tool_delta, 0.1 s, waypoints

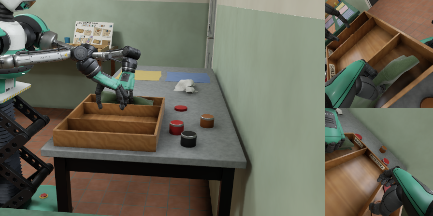R -176 373 1138, 0 100 5, 98 -1 20, 60, tips 15 9 124, 21 84 125, 4 84 125, -13 85 121, -28 87 110. L -167 441 1394, -2 97 26, 20 -25 95, 0, tips 17 -34 124, 22 -50 126, 4 -47 124, -13 -47 122, -28 -51 109. Base. Camera 1325, 1 32 95, 100 -3 0

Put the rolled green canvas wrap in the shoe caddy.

R501501500t500500500i500500500m500500500r500500500l500499500 L500495501503500501500t499484495i498511496m501500500r500500500l501501500 B500500500
